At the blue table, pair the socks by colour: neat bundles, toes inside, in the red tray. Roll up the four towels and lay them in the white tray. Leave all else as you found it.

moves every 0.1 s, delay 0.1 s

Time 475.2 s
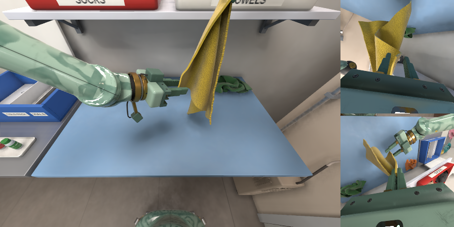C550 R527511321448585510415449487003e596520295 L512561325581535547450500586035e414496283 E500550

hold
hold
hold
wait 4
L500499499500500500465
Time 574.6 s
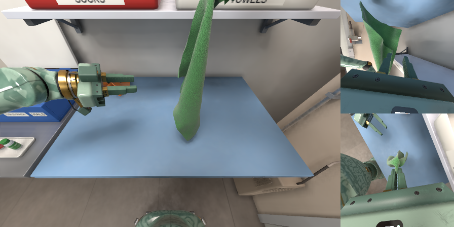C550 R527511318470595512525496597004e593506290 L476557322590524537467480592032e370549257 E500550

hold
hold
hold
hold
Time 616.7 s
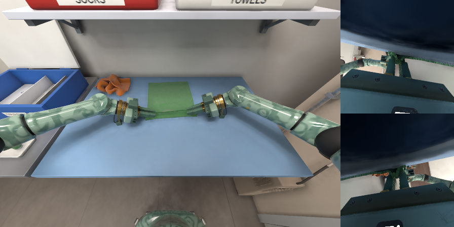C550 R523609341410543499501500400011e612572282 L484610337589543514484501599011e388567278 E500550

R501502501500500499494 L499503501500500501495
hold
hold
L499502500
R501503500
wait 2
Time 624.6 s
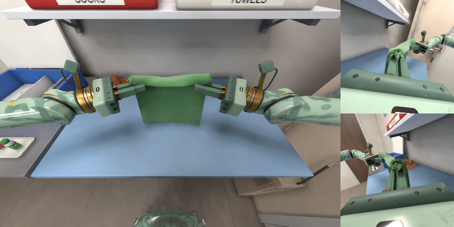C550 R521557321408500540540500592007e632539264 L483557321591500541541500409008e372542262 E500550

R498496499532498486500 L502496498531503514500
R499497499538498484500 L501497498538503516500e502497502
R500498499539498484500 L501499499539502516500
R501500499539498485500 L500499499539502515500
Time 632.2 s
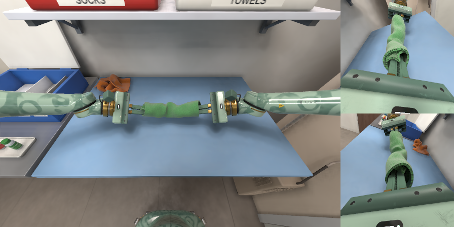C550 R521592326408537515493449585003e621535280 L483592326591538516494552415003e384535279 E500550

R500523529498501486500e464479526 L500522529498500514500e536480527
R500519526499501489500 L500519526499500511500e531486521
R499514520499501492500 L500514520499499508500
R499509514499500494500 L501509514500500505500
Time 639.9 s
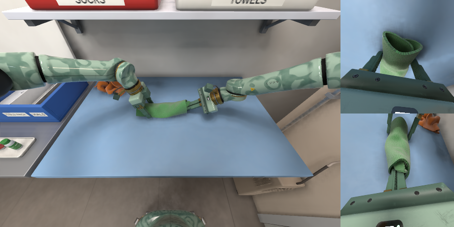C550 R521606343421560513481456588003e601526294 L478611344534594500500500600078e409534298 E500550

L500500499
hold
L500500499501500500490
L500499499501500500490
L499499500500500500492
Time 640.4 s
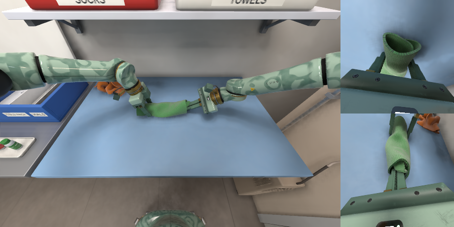C550 R521606343421560513481456588003e601526294 L478611344534594500500499600060e409534298 E500550

L499499500
hold
hold
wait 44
L500499499500500500490
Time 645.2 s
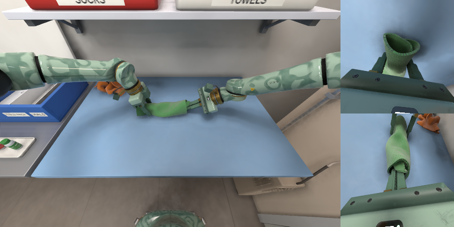C550 R521606343421560513481456588003e601526294 L478611344534594500500500600052e409534298 E500550

L500499499500500500490
L500500499500500500491
L500500500
hold
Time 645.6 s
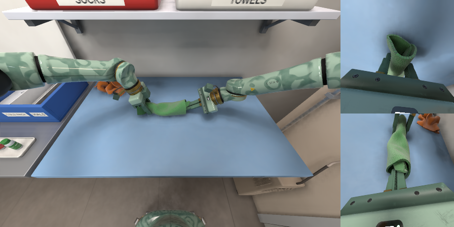C550 R521606343421560513481456588003e601526294 L478611344534594500500500600034e409534298 E500550

hold
hold
L500500499500500500497
hold
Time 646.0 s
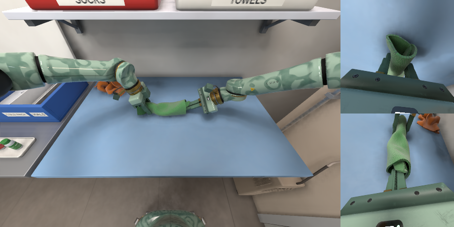C550 R521606343421560513481456588003e601526294 L478611344534594500500500600032e409534298 E500550

L500500499500500500497
hold
L500500500500500500497
hold
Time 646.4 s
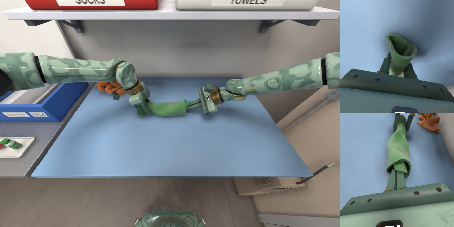C550 R521606343421560513481456588003e601526294 L478611344535594500500500600029e409534298 E500550

hold
R500500499500500500510
R500500499500500500508 L500499499500500500497
hold
hold
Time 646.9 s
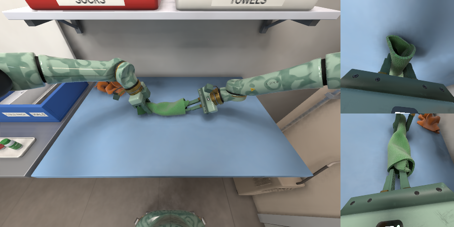C550 R521606343421560513481456588011e601526294 L478611344535594500500500600028e409534298 E500550

hold
R502498499
R505497499
R508497498
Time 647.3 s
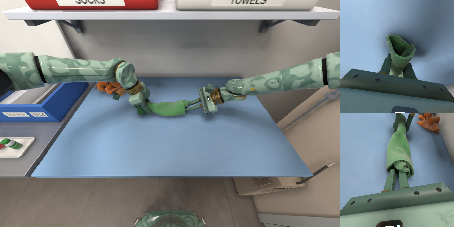C550 R522605343421560513481456588011e602526294 L478611344535594500500500600028e409534298 E500550

R511496497
R515495497
R517494497
R518493497
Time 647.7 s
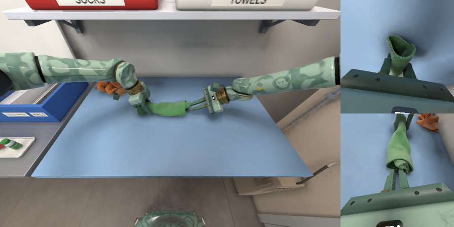C550 R526604342421560513481456588011e605524291 L478611344535594500500500600028e409534298 E500550

R518493496
R517494497
R514496497
R508497498
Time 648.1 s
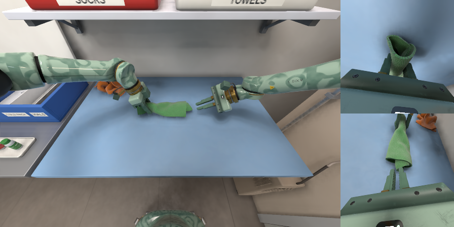C550 R535601341421560513481456588011e609522288 L478611344535594500500500600028e409534298 E500550

hold
hold
hold
R497494502495509504500
R495489505489518507503
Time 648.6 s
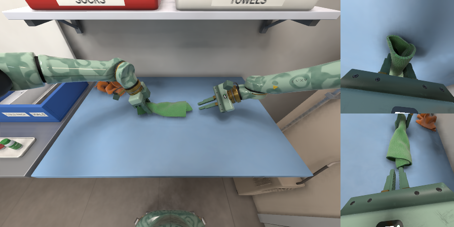C550 R536601340421560513481456588011e610522287 L478611344535594500500500600028e409534298 E500550

R494487506484523509500
R492488507481526511503
R492490508479528512500
R493491507477530513505
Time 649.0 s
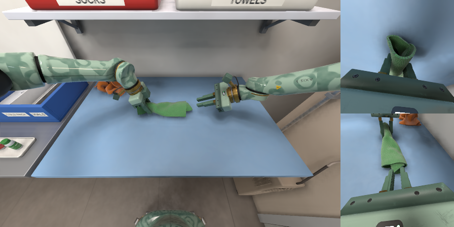C550 R533596343420554526515476596017e612521285 L478611344535594500500500600028e409534298 E500550

R493491507475531514500
R493492507473532514506
R494494507471532514500
R493495505470532514508
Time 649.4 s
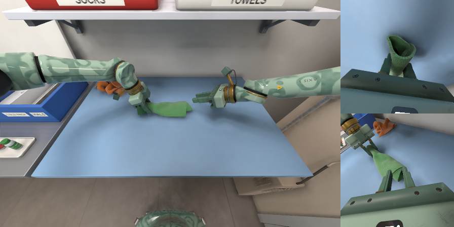C550 R530593346424552540552511584029e615523283 L478611344535594500500500600028e409534298 E500550

R493496504470532513500
R494498503469532513509e499510504
R494500501469531512500e495504506
R493501500469531511510e490500509
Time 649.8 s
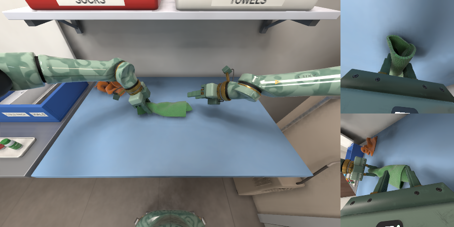C550 R527592348437560549577556530045e615527284 L478611344535594500500500600028e409534298 E500550

R493502498469532510500e486497511
R493504496469531509512e484497512
R492504495470530508500
R492504494470530507513
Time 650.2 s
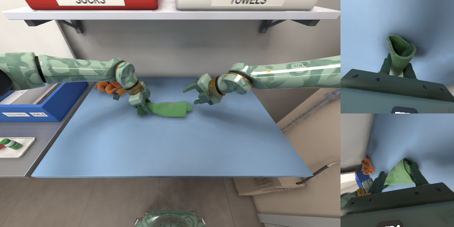C550 R525593348450574545567566465067e610527288 L478611344535594500500500600028e409534298 E500550

R492504493471529506500
R493504493472528505514
R493504492474526504500
R493503492475524503516
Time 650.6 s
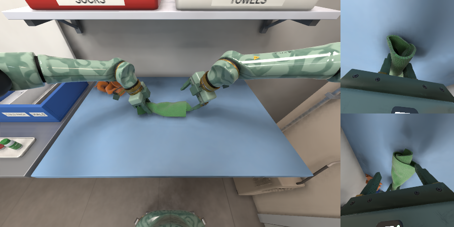C550 R521595345459587529535544417094e603526293 L478611344535594500500500600028e409534298 E500550

R494503493477521503500
R495502494481518503500
R497500496489511501500
hold
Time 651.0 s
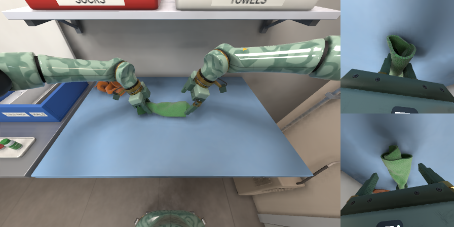C550 R519596342462592511504514401110e597528296 L478611344535594500500500600028e409534298 E500550

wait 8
R500500499
hold
hold
hold
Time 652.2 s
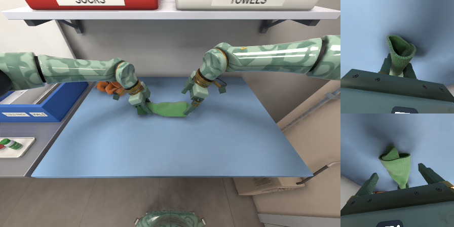C550 R519596342463592509501511401110e596528297 L478611344535594500500500600028e409534298 E500550

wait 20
R499501500
R495509501498500500500
R491518502496500500500
R489522503495500501500
R489522503496500501500
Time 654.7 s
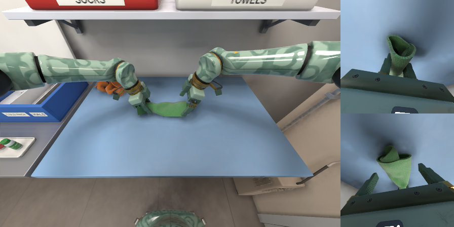C550 R516602343463593506501506400110e594530298 L478611344535594500500500600028e409534298 E500550

R490522503496500500500
R490520503496500500500
R493512501
R498504500
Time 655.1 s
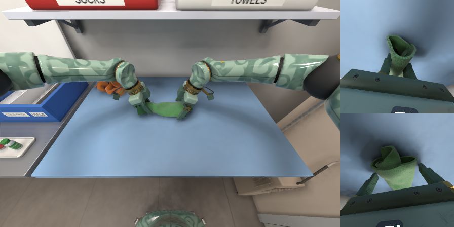C550 R512611344462593500501500400110e587537302 L478611344535594500500500600028e409534298 E500550

hold
R500499500500500500481
hold
hold
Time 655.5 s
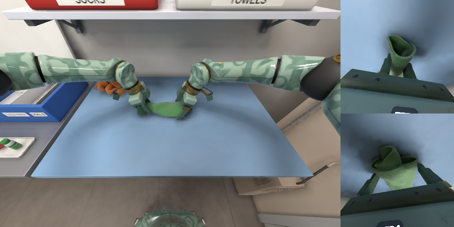C550 R512611344462593500501500400092e587538302 L478611344535594500500500600028e409534298 E500550

hold
R500500499500500500490
R500500499500500500490
R500500499500500500490
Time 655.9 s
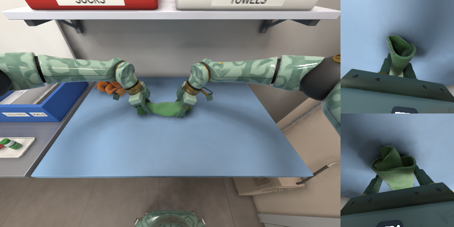C550 R511611344462593500501500400081e587538302 L478611344535594500500500600028e409534298 E500550

hold
hold
hold
R501499500500500500490
R501499500500500500490
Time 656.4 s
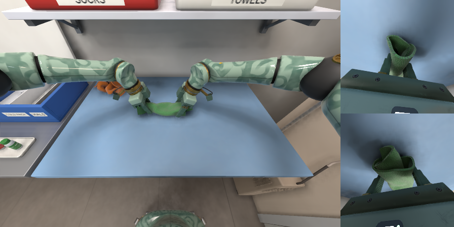C550 R511611344462593500501500400071e587538302 L478611344535594500500500600028e409534298 E500550

R500499500500500500492
hold
hold
hold
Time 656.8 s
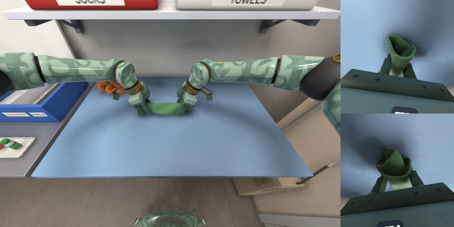C550 R512611344462593500501500400053e587538302 L478611344535594500500500600028e409534298 E500550

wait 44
R500500499500500500490
R500499499500500500490
R500499499500500500490
R500499499500500500490
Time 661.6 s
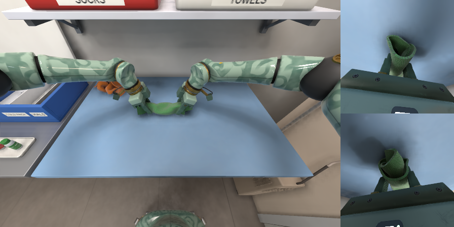C550 R512611344462593500501500400043e587538302 L478611344535594500500500600028e409534298 E500550

hold
hold
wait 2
R500500500500500500497
hold
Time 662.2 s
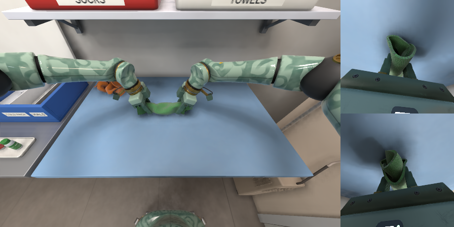C550 R512611344462593500501500400032e587538302 L478611344535594500500500600028e409534298 E500550

R500500500500500500497
hold
R500499499500500500497
hold
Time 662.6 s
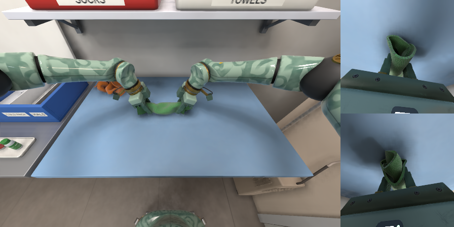C550 R512611344462593499501500400029e587538302 L478611344535594500500500600028e409534298 E500550

hold
hold
R503490494502500500500 L503491494502500500500
R506481488503501500500e514480493 L505481488503499501500
R508475484504501499500e516476491 L507475484504499501500
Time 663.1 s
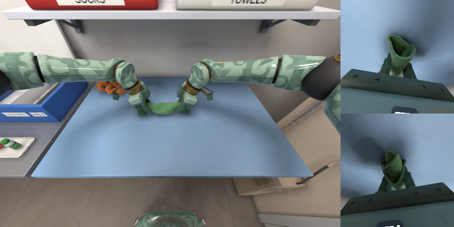C550 R512610343462593500501501400029e588537301 L479610343535594501500499600028e409533297 E500550

R508475483504500499500 L508475483504500500497
R510473484503500500500 L510474484503500500500
R513471484503500500497 L512472483503500500500
R514469482504500500500 L514470482504500500497e502476494
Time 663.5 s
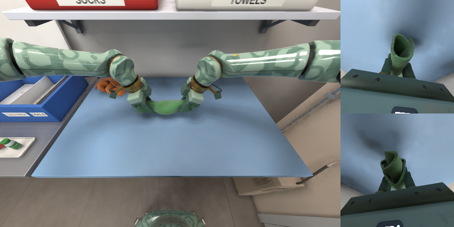C550 R516599337463593506500507400029e595528297 L482599337534594506499493600025e406526295 E500550

R514470481504500500500 L515470482504500500500e504475494
R514470482503500500497 L514470482503500501497e504479495
R514470484503499500500 L514470483503500500500e504481494
R514468488503499500497 L514468488504500500497
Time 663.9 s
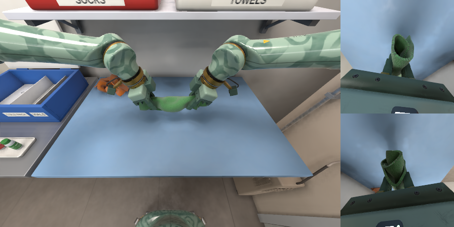C550 R521588330462592511500512401025e604520290 L487588330534593511499488599020e407516292 E500550

R513466493503500499500 L513467493503500500500
R513465497503500499497 L513466496503500500500
R512465497503500500500 L512465497503500500500
R512465496503500500500 L513465496503500500497
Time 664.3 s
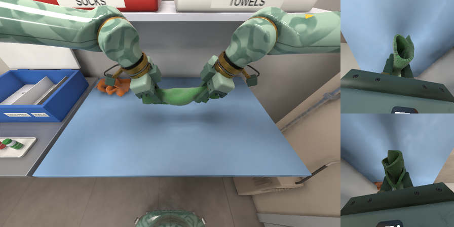C550 R527574327463591516500518402023e610514283 L494574327534593516499483599019e410509290 E500550

R512467497 L512468496503500500500
R508479498501500500500 L507479498
hold
hold
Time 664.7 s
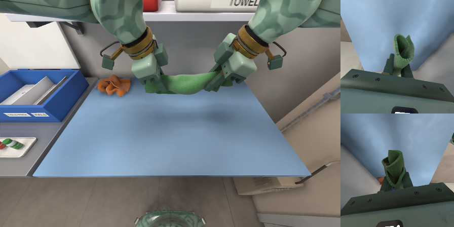C550 R532561326463591519500521402023e614511278 L498561326534592520499479598018e413503288 E500550

L500500500
hold
hold
Re499499499 Le501499499
R500497499 L500498499
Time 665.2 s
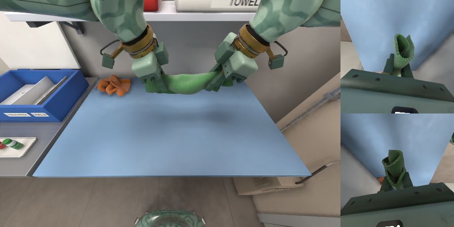C550 R532561326463591519500521402023e614511278 L498561326534592520499479598018e413503288 E500550

R500493499e501499500 L500493499e499498499
R500487499501500500500e501497500 L500486498e499495499
R500483498e500492499 L500482498501500500500e500491498
R500479498e499489498 L500480498e500487497
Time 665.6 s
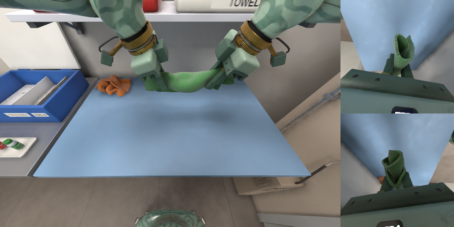C550 R532560326463591519500521402023e614510278 L498560326534592520499479598018e413502288 E500550

R500475499e498484497 L500475499e501483495
R500473499e498483497 L500473499e502482495
R500474499e498482497 L500474499e502482495
R499475499e497481496 L500475500e502481495
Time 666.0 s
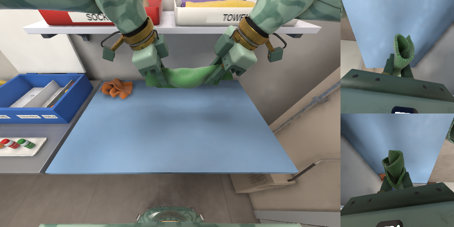C550 R532558331463591520500521402023e613514282 L498558330534592521499479598018e413505291 E500550

R499479499501500500500e498482496 L500479499e502482495
R500480499e498483497 L500480499e501483495
R500480500e498483497 L500480500e501483496
R500477500e497480497 L500476500e502481495
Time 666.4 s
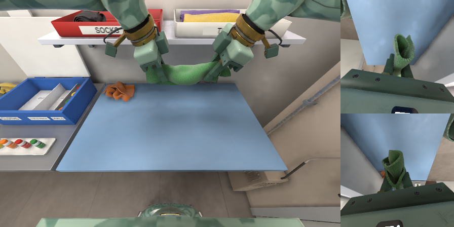C550 R532558335463591520501522402023e612515284 L498558334534592521499479598018e414507293 E500550

R500477500e497481496 L500477499e502481495
R500481499e498484497 L500481499e501484496
R500482499e498484497 L500483500e501484497
R500480500e498481497 L500480500e502481496
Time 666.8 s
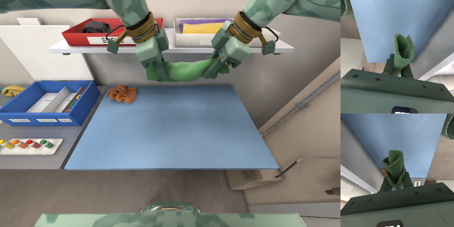C550 R532558338463591520500522402023e611516287 L498558338534592521499479598018e415508295 E500550

R500478499e497480497 L500478499e502480496
R500478499e497480497 L500478499e502481496
R500479500e498482498 L500479500e502482497
R500479500e498482498 L500479500e502482497
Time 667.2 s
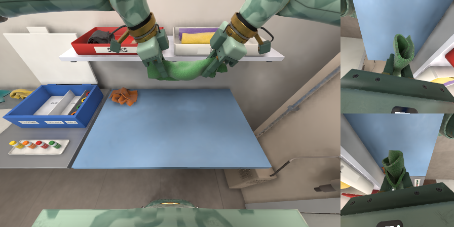C550 R532559342463591520501522402023e610518289 L498559342534592521499478598018e416509297 E500550

R500477500e497480498 L500477500e502480496
R500479499e497482498 L500479499e502482497
R500482500e498484499 L500482500e501484498
R500480500499500500500e498482499 L500480501e501482498
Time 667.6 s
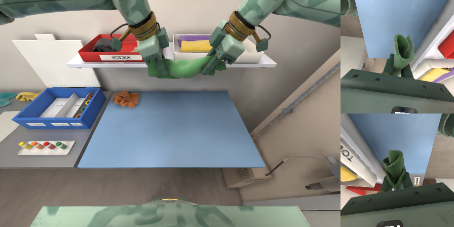C550 R532559345463591520500522402023e609519291 L498559345534592521499478598018e417510298 E500550

R500478500e497480498 L500478500e501480497
R500479500e498482498 L500479499500501500500e501482498
R500485499e499485499 L500484499e501485499
R500489500e500489499 L500489500e500489500
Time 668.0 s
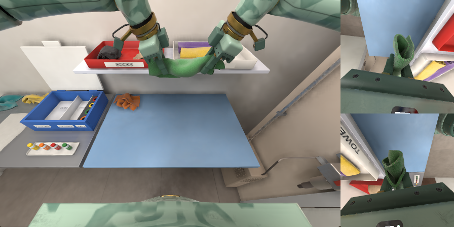C550 R532560348463591519501521402023e608520293 L498560347534592520499479598018e417512300 E500550

Re499496501 L500495501
hold
hold
hold
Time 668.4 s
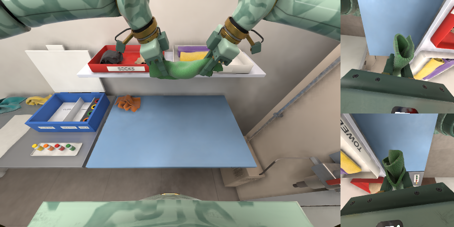C550 R532562349463591519501521402023e608523294 L498562349534592520500479598018e418514301 E500550

hold
hold
hold
B503496500
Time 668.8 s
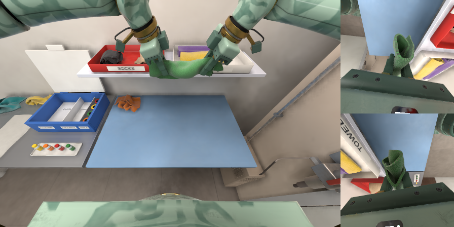C550 R532562349463591519501521402023e608522294 L498562349534592520500479598018e418514301 E500550

B508490500
B513484500
B517479500
B520475500
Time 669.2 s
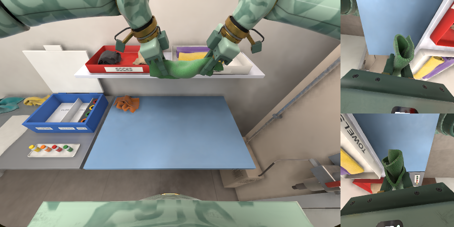C550 R532561349463591520501521402023e608522294 L499561349534592520500479598018e418514302 E500550

B523473500
B524472500
B523472500
B522473500
